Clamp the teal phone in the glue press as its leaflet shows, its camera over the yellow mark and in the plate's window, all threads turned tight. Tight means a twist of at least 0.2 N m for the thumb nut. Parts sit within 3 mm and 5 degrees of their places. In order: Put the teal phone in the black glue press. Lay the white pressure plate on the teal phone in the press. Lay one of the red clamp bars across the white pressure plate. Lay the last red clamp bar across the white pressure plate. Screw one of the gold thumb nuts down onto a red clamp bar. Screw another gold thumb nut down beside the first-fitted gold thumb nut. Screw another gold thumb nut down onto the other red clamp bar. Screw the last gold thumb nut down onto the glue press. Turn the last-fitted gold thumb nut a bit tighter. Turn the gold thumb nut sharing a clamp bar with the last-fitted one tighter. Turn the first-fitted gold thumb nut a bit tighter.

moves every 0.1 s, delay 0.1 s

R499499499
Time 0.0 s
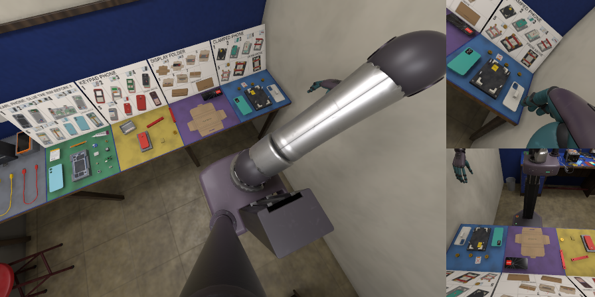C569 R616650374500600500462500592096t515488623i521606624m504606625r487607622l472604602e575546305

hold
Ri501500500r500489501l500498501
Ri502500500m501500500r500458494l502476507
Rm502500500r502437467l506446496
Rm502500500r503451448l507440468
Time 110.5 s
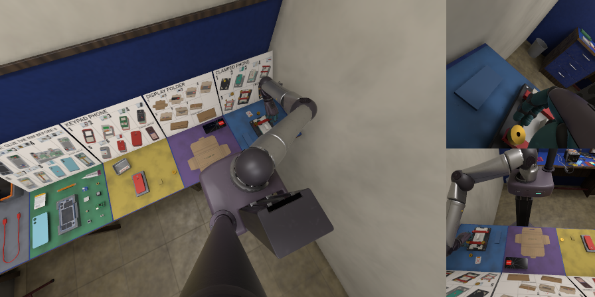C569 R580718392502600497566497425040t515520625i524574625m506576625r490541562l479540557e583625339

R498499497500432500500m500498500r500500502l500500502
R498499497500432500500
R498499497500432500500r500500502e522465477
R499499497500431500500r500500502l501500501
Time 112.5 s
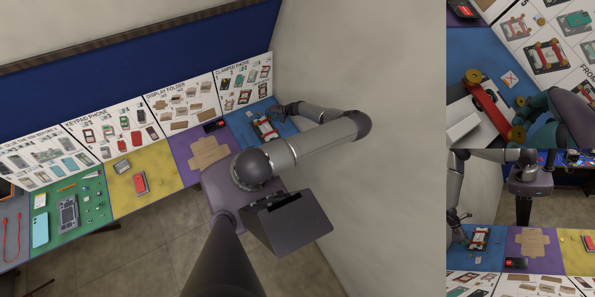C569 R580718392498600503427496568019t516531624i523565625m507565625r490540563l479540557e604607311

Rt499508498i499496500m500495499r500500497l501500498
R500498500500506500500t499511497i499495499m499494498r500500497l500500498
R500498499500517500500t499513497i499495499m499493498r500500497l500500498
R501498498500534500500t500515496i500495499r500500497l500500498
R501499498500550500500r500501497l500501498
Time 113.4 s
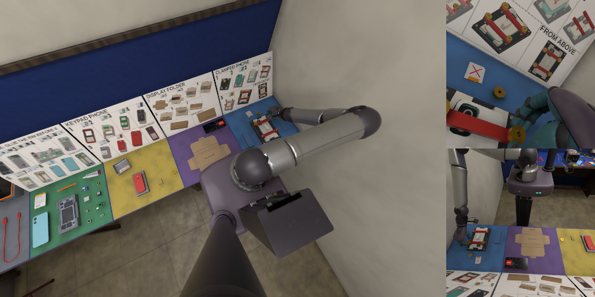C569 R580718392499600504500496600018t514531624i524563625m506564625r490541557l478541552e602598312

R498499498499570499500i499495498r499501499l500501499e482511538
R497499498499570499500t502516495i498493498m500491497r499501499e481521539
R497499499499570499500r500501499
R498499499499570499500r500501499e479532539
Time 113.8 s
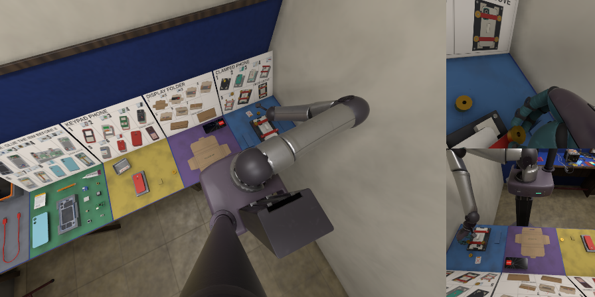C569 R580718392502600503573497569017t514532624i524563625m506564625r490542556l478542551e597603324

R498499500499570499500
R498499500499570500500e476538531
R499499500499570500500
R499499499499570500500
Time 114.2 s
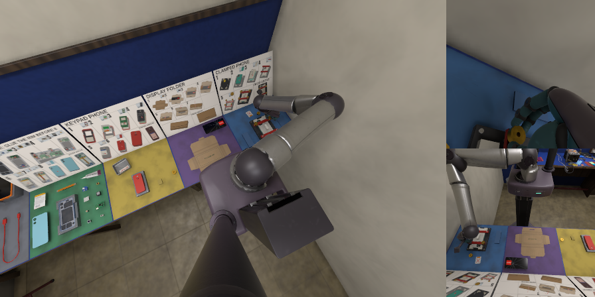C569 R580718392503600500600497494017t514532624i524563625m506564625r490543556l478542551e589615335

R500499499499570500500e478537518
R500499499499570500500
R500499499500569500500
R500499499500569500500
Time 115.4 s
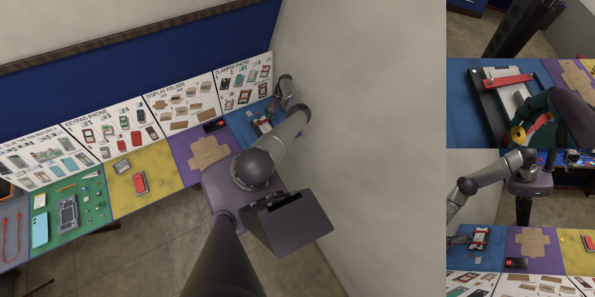C569 R580718392499600497458497409019t514530624i524564625m506564626r490543556l478542551e579635340

R498499499500440500500t500491500i500510500m500510500r500499502l500499501
R499499498500434500500t500490500i500509500r500498506l501497503e506482501
R499499498500432500500t500494500i500505500r500499504l500499504
R498499498500431500500t500498500m500501499r500499503l500499503
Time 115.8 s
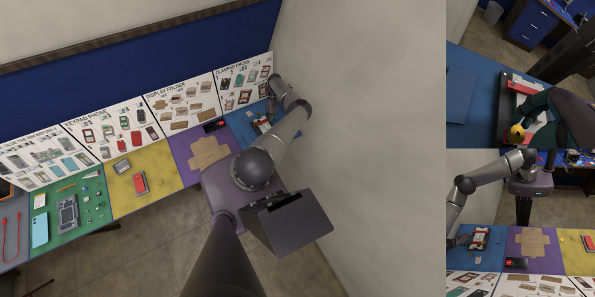C569 R580718392501600497524497403038t515521624i524573625m506574626r490541559l478540553e580629341

R498499498500431499500i499500500r500499505l500501504
R498499497500432499500e520469486
R498499497500432499500r500501503
R498499496500432500500r500500502l500500501
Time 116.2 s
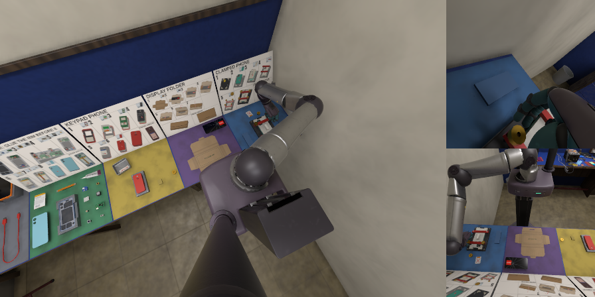C569 R580718392503600499587497450039t514520624i523574625m506574625r490540565l478540557e587619337

R498499496499432500500r500500501e523466476
R499499496499433500500e522466473
R499499496500433500500l501499501e522467469
R500499497500432500500e522468465
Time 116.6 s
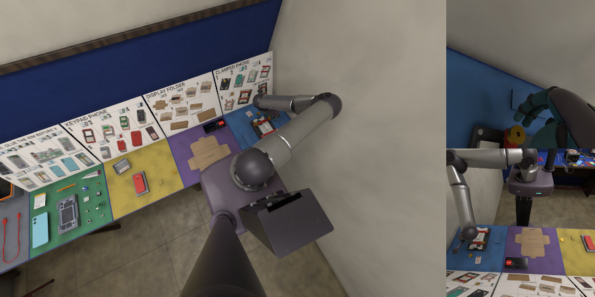C569 R580718392504600500596496527039t514520624i523574625m506574625r490540566l478540558e594607329

R501499497500432500500
R502499497500432500500l500499501e519475462
R503499497501432501500
R503499498501432501500
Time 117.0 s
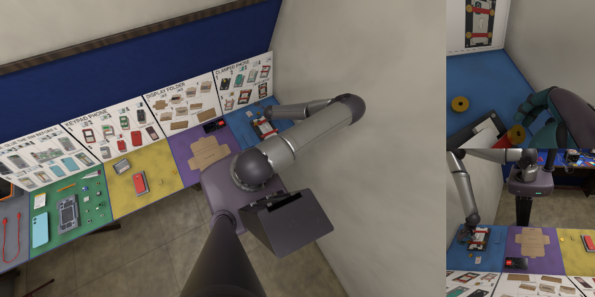C569 R580718391503600502547497588039t514520624i523574625m506574625r490540566l479539559e600598318

R504498499501432501500
R503498500500432501500
R503498501500438501500t501511500i500489500m500489500e509522485
R502499502500449501500
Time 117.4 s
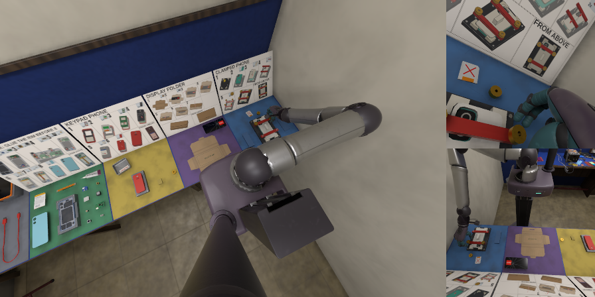C569 R580718392500600503470497595038t515520624i523573625m506574625r490540566l478539560e604600309

R501499503501465501500t500511500i500489500m500489500
R500499502501481501500t500499500i500501500m500500499
Rt500503499i500500499m500500499r500500499l501501499
Rt501510496i499497498m500497498r500500497l501500497
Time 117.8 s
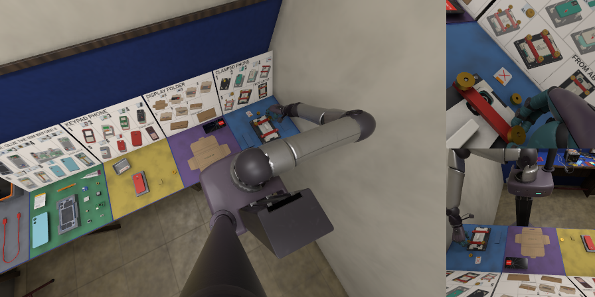C569 R580718392498600503435496576022t515528624i524565625m506565625r490540566l478539560e604605309

R500499501500500500500t501514496i499494498m500494498l501500497
Rt500512496r500500497l501500497
Rt500513496i499492498m500492497r500500497l501500497
R500498500500502500500r500500497
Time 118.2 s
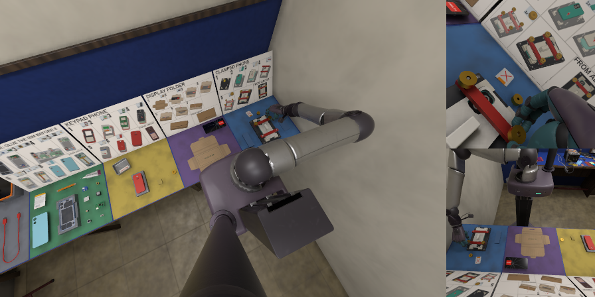C569 R580718392498600503434496575018t516531623i523564625m506564624r490540562l479539556e604605310

R500498500500512500500m500493498r500500497l500500498
R501499498500526500500t500514496r500501497l500500498
R501499497500546500500l500501498
R501499497500561499500t500511497i499495499m499494498r500501498
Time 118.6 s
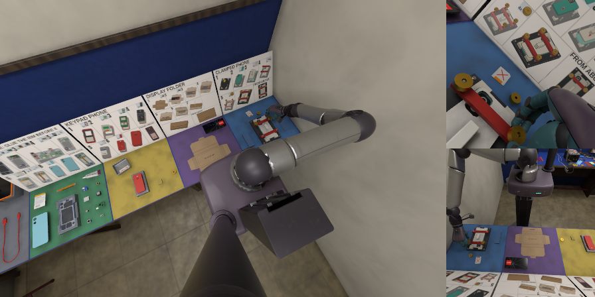C569 R580718392498600503448496585018t516531624i524563625m507564625r491540558l479539553e604602308

R500499497500571499500t500508498i499496499m499495498l500501499e489480520
R499499497500574499500t500510497i499495499r499501499l500501499
R498500497500575499500t501513496m500494497e483504536
R497500498499575499500t501514495i499494498m500493497r499501499l500501499e481515540
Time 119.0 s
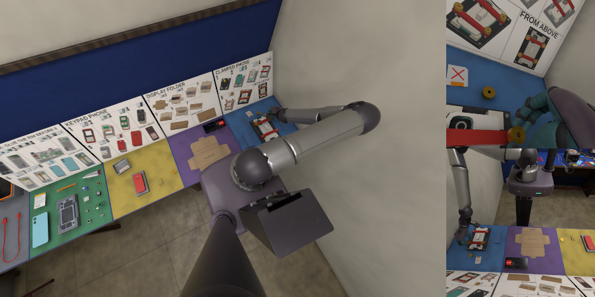C569 R580718392500600504536496593018t515531624i524563625m506564625r490541557l479541552e600598316

R497499498499575499500t501514496r500501499
R497499499499575499500t501515496i499492498m500492497r500502499e477531541
R498499499499576499500
R498499499499576499500e475538534
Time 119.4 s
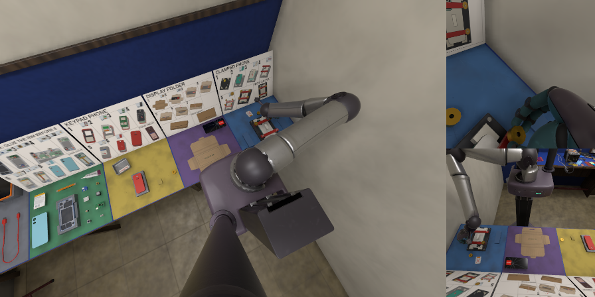C569 R580718392503600502591497542017t515531624i524563625m506564625r490543556l478542551e593607329

R498499499499575500500
R499499499499575500500
R499499499499575500500e475540522
R500499499499575500500
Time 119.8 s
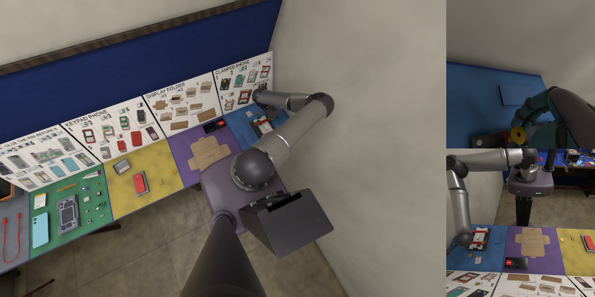C569 R580718392503600499584497446017t515531624i524562625m507564625r490543556l478542551e585620338

R500499499499574501500
R500499499499574501500
R500499499500575501500
R500499499500573500500
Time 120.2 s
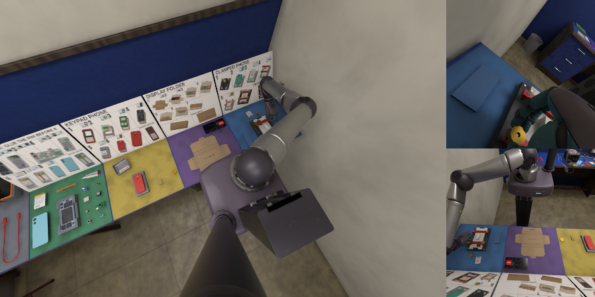C569 R580718392501600496524496403017t515531624i524562625m507564625r490543556l478542551e579631342

R500499499500563500500
R500499499500546500500t502512497i499495499m499494498
R500499499500517500500t501504499i500498499m500498499
R499499499500488500500t500499500i500501500m500501500
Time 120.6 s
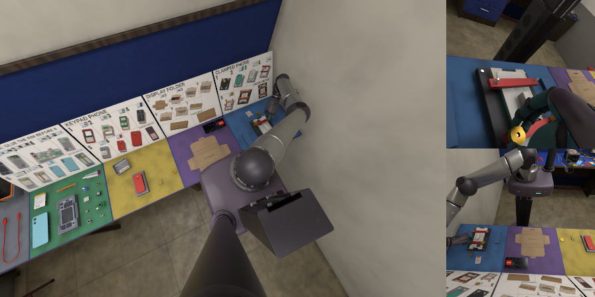C569 R580718392498600496456496410018t515530624i524563625m506564625r490543556l478542551e579635340

R498499499500459500500t500497500i500503500m500503500
R498499499500440500500t499496500i500505500m500505500
R499499499500429500500t499491500i500510500m500508500r500498504l500500503e505481501
R499499498500425500500i499509500r500499503l500499503
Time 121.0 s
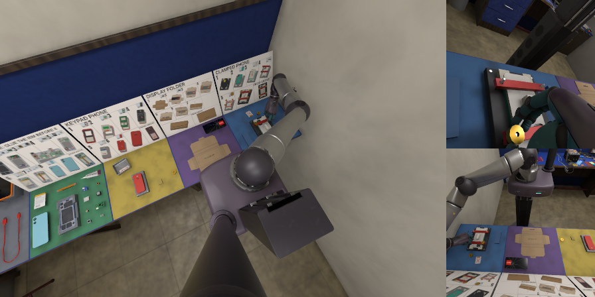C569 R580718392500600496500496400027t515526624i524567625m506568625r490543556l478542551e579631342

R498499498500425500500t500495500i499505500r500498506l501498506
R498499497500425500500m500502501r500499504l500499503
R498499497500425500500r500500504l500500503
R498499496500425500500r500500502l500500502e524464480
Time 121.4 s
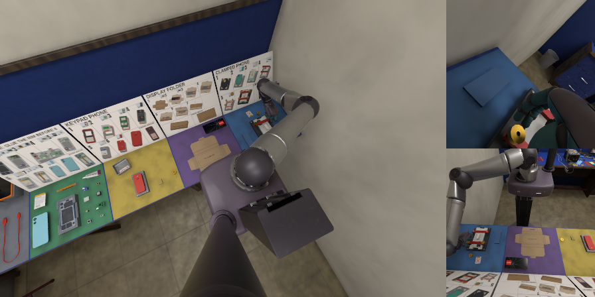C569 R580718392502600498577497436039t515520624i523574625m506574625r490541562l478540556e585620339

R498499496500426500500r500500502e524462477
R498499496500426500500r500500502e524462473
R499499496500426500500r500500502l501500501e525462467
R499499496500425500500r500499501e523465465
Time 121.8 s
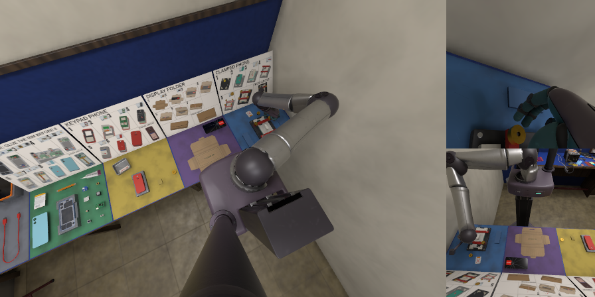C569 R580719392503600500596497529040t515519624i523574625m506574626r490541565l478540558e593608331

R500500495500425500500r500499501e524468459
R502499496500425500500l500499501e522473458
R503499497501426500500
R504499498501425501500
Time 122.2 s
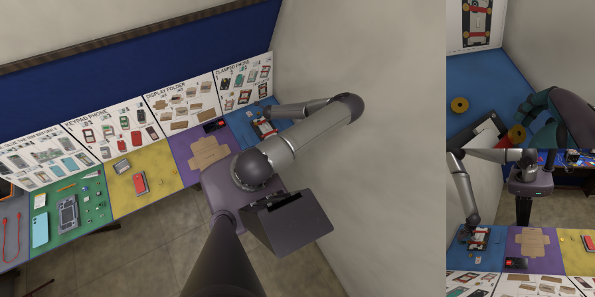C569 R580719391503600502539497592040t515519624i523574625m506574626r490540566l479539560e600598318

R504499499501425501500
R504499500500427501500t500506500i500494500m500493500
R503498501500438501500t500512500i500488500m500487500e509525485
R502499502500452501500t500512500i500488500m500487500
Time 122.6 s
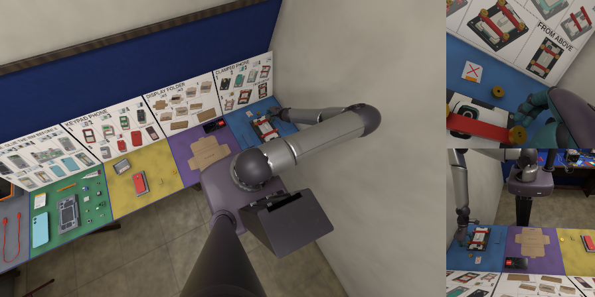C569 R580719392500600503464497593033t515523624i524571625m506570626r490540566l479539560e604602309

R500498503501471501500t500510500m500497499
Rt500500499i500500499m500498498r500500499l500500499
R500499500500496501500t501506497i499498498m500496497r500500497l501501498
Rt501513495i499495498m500493497l501500497
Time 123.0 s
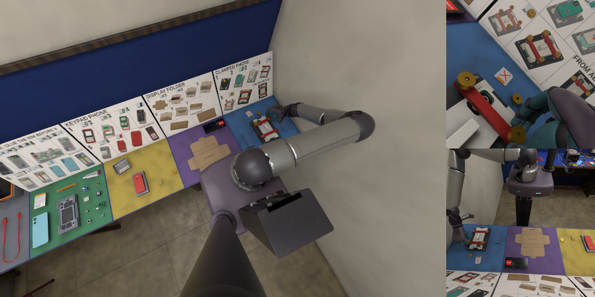C569 R580718392498600503435497576020t515529624i524565625m506564625r490540566l478539559e604606309

Ri499494498r500500497l501501497
Rt501514496i499492498m499492497r500500497
R500498500501502500500r500500497l500500498
R500498499501512500500r500500497l500500498
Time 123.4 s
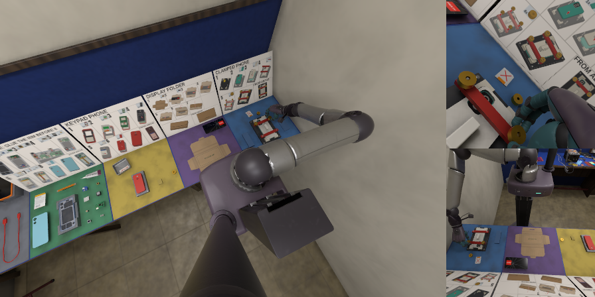C569 R580719392498600503435497576018t515531623i524564625m506563625r490540562l479540556e604606309

R501498498500526500500m500493498r500500497l500500498
R500499497500546500500
R500499497500561499500r500501498l500501498
R499499497500571499500e487478524
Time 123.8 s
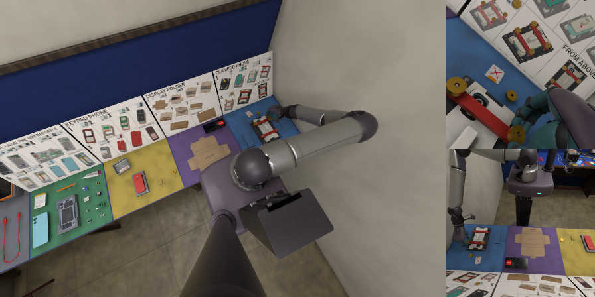C569 R580719392498600503464496593017t515531624i524564625m506563625r490540559l479540553e604600309

R498499497500574499500
R497499497499575499500r500501499l500501499e481501539
R497499498499575499500
R496499498499575499500e478523542
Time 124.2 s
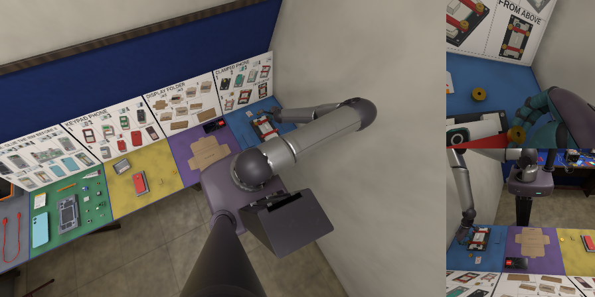C569 R580718392501600504547496588017t515531624i524564625m506563625r490541557l478541552e598599321

R496499499499576500500r499501499e476529541
R497499499499576500500e476535537
R497499500499576500500
R498499500499575500500e474540531
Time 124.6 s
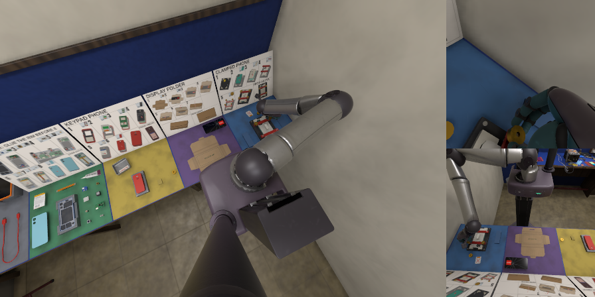C569 R580718392503600501598497520017t515531624i524564625m506563625r490542556l478542551e591609333

R498499500499575500500
R499499500499575500500
R500499500499575500500
R500499500499575500500e479537511
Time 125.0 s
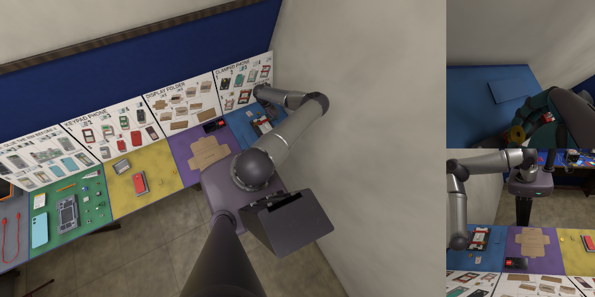C569 R580718392503600498577497437017t515531624i524564625m506563625r490542556l478542551e583621341

R500499500500575500500
R501499499500575500500
R501499499500572500500
R501499499501562500500
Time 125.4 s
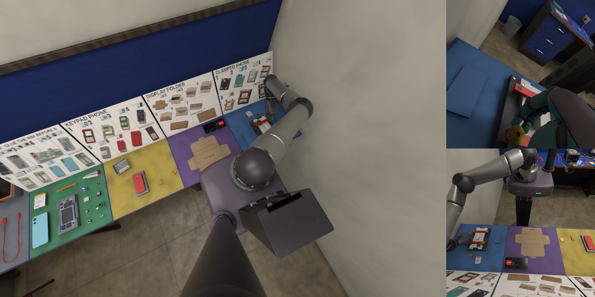C569 R580718392500600496500496400017t515531624i524564625m506563625r490542556l478542551e578632342

R500499499501547500500t501511497i499494498m500495498r500501499
R500499499501518500500t500504499i500498499m500498499r500501500
R499499499500489500500t500499500i500501500m500501500r500499500
R498499499500459500500t500497500i500504500m500503500r500499500
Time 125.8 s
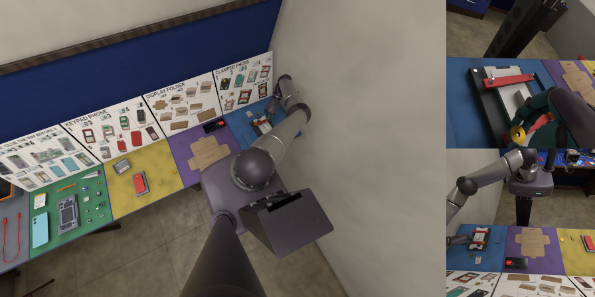C569 R580719392498600497455497411019t514530624i524564625m506563625r490543556l478542551e579635340

R498499499500440500500t500495500i500505500m500505500
R499499498500430500500t500491500i500510500m500511500r500500503l501498502
R499499498500426500500i500506500m500508500r500499504l501498503
R498499497499425499500r500499507l500498505e515472493
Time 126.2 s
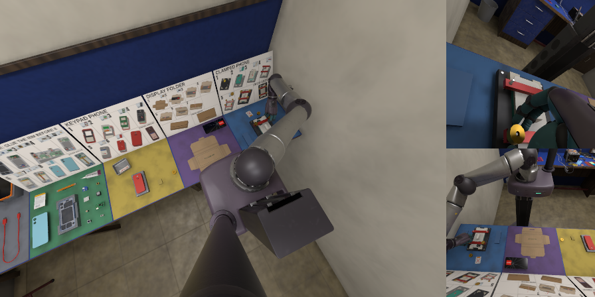C569 R580719392501600497531497405037t515522624i524574625m506573625r490541559l479540553e580628342

R498499497499425499500l500499504
R497499497500426500500r500500504
R498498497500426500500l501500502
R498499496500426500500r500500502e523462478
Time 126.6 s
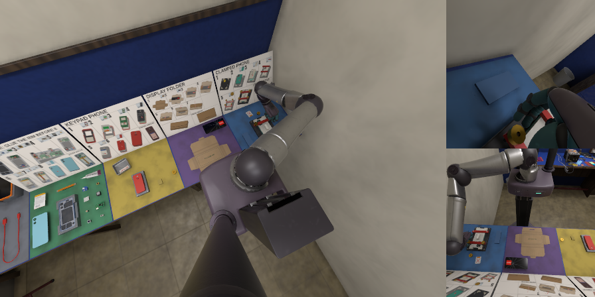C569 R580719392503600498588497453039t515520624i524574625m506574625r490540564l478539557e586617338

R498499496500426500500l500500502e524463473
R498499496500426500500e523464470
R499499496500426500500l500500501e523464466
R500499496500426500500e523468461
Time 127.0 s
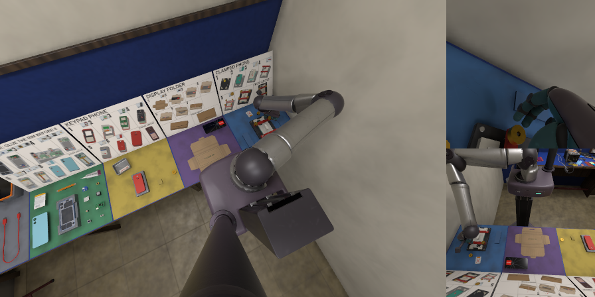C569 R580718392504600501593496538039t515520624i524574625m506574625r490540566l478539559e594604329

R502499496500426500500e522474459
R503499497500425500500e521483458
R504499497500425500500
R504499499501425501500
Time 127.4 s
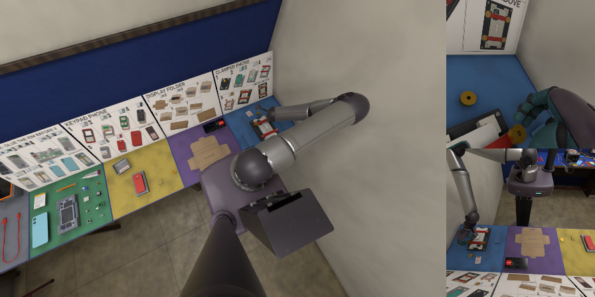C569 R580718392502600502530497595039t515520624i524574625m506574625r490540566l479539560e600596316

R503499500501428501500t500505501i500495501m500494500
R503499501500438501500t500511501i500489501m500488500e512528479
R502499502500452501500t500511500i500489500m500488500
R501498503500471501500t500506500i500496500m500496500
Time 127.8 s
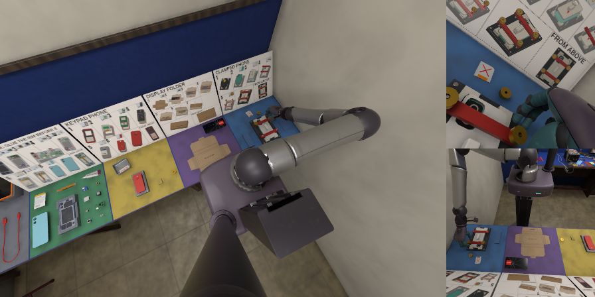C569 R580719392500600503452497588024t515527625i524566626m506567626r490540566l479539560e604604308

R500499501t501501499i499500499m500500498r500500499l500500499
Rt501507497i499498498m500498497r500500497l501500498
Rt501508497l501501497
Rt500505498r500500497
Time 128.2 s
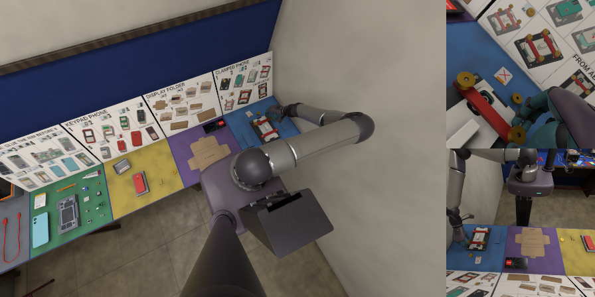C569 R580719392498600503437497578019t515531624i524564625m506565624r490540564l479539558e605606308

Rt500506498i499497499r500500497l501500497
Rr500500497l500500498
Rt500508498i499496499m500495499r500500497l500500498
R500498501r500501497l500500498
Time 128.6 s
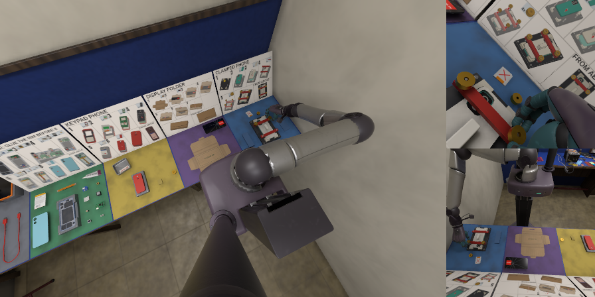C569 R580719392498600503437497578019t515531623i523564624m506565624r490540560l479540555e605606308

R500498502m500496499l500501498
Rt500509498i500496500m500496499r500501498l500501498
R500498501t500512497i500495499m500495499r500501498
Rt499514496l500501499
Ri499494498m500495498r499501499l500501499
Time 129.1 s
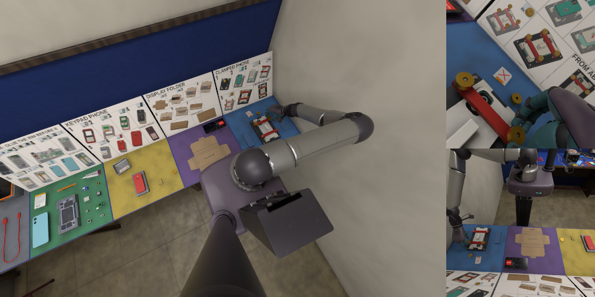C569 R580719392498600503437497578018t516530624i524563625m506564625r490542557l478541551e605606309

Rt499516495i499493498m500493497r499501499
R500498500500506500500
R501498499500517500500m500494498
R501498498501535500500
R501498497501553499500
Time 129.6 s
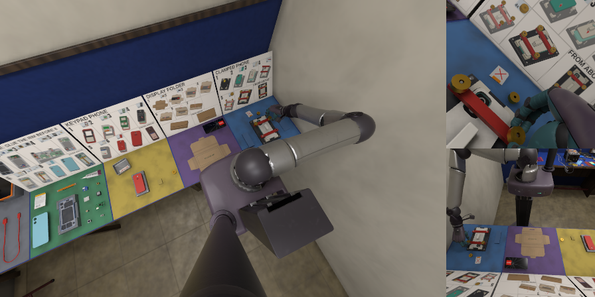C569 R580719392498600503451497587017t514531624i524562625m506563625r490543556l478542551e605604308

R500498497500565499500t501513497i498495499m500495499e488471520
R499499497500571499500t502514496i498494498m499494498
R498499498499573499500t502516495i498493498
R498499498499574499500e478503543
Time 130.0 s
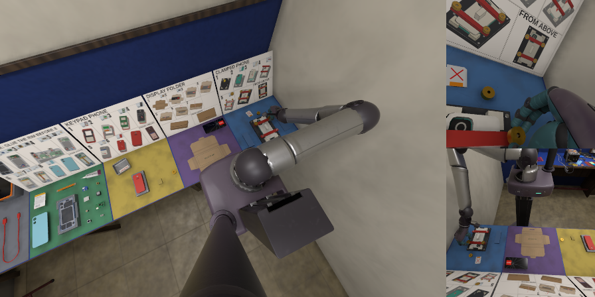C569 R580718392500600504527496596017t514531624i524562625m506563625r490543556l478542551e600597316

R497499499499574499500
R497499499499574499500e477526541
R497499499499574499500
R498499499499574500500
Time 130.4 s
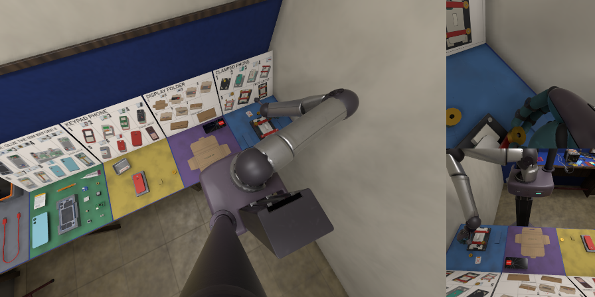C569 R580718392503600502591496542017t513531624i524562625m505563625r490543556l478542551e593604330

R498499500499573500500t503515496e476536530
R498499500499573500500
R499499500499573500500
R499499500500574500500e478538518
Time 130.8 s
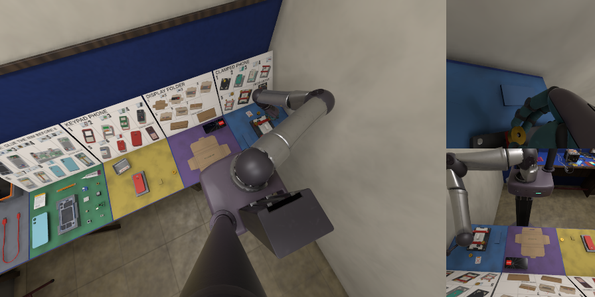C569 R580718392503600499591497459017t513531624i524563625m505564625r490543556l478542551e585615339

R499499500500573500500
R500499500500573500500
R500499500500573500500
R500499500500573500500
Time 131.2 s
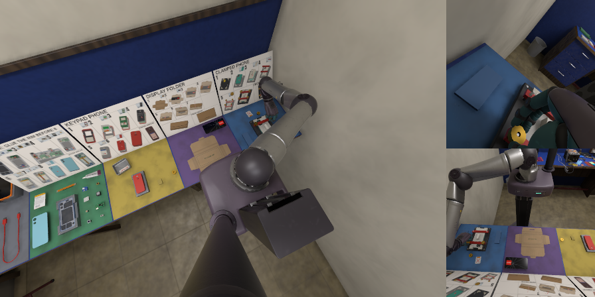C569 R580718392501600497528496404017t514532624i524563625m505564625r490543556l478542551e579627343

R500499500500566501500
R500499499501555501500t503513495i498490497m501492497
Rt501507498i499495499m500496499
R499498499501503500500t499500500i500499500m499500500
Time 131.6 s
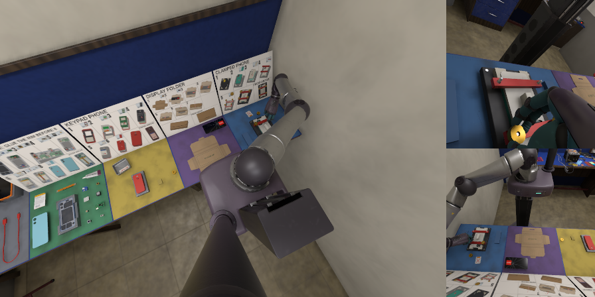C569 R580718392499600497462496407017t515532624i524564625m506564625r490543556l478542551e578633341

R499499500500473500500t499498500i500502500m499503500
R498499499500448500500t499497500i500504500m500505500
R498499499500433500500t499490500i500510500m501511500r500499502l500499501e502482505
R499499498500427500500t500490500i499510499m501508500r501497503l500499503
